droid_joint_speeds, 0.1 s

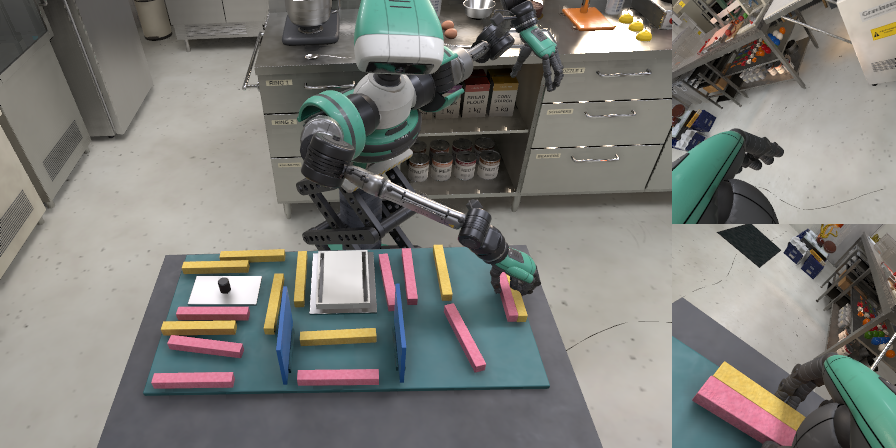R joints -47 140 47 79 136 -40 -31, 653 -185 36, 0 0 -100, 68 73 0, 34, tips 15 22 124, 24 71 125, 7 71 125, -10 40 61, -21 39 55. L joints 124 94 -54 133 -76 103 -139, 338 312 249, 0 0 -100, -100 0 0, 96, tips 15 12 123, 21 -106 124, 4 -106 125, -13 -107 122, -28 -104 102. Torso joints 159. Base. Camera 1005 -956 933, -58 47 -66, 66 75 -5

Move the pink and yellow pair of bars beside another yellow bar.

[0.53, -0.36, -0.25, 0.76, -0.25, 0.08, 0.36, 0.81, 0.000, 0.000, 0.000, 0.000, 0.000, 0.000, 0.000, 0.000, 0.000, 0.000, 0.000, 0.000, 0.001, 0.001, -0.014, 0.00, 0.00, 0.01, 0.00, 0.00, 0.01, 0.01, 0.00, 0.000, 0.000, 0.000, 0.000, 0.000, 0.000, 0.000, 0.000, 0.000, 0.000, 0.000, 0.000, 0.000, 0.000, 0.000, 0.000, 0.000, 0.000, 0.00]
